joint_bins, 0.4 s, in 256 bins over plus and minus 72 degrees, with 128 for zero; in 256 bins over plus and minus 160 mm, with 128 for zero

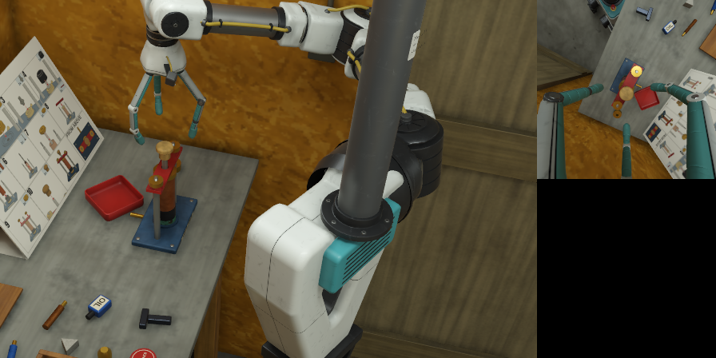R joints 80 50 -73 110 87 -101 32, 557 -235 1091, -1 0 -100, 89 45 0, 101, tips 0 -56 200, 50 29 200, -49 29 200. Torso joints 467. Base. Camera -365 636 2078, 45 -60 -66, -76 -65 8

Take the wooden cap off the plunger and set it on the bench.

127 128 128 128 127 128 128 95 128 141 128 118 121 128 138 122 128 128 128 128 128
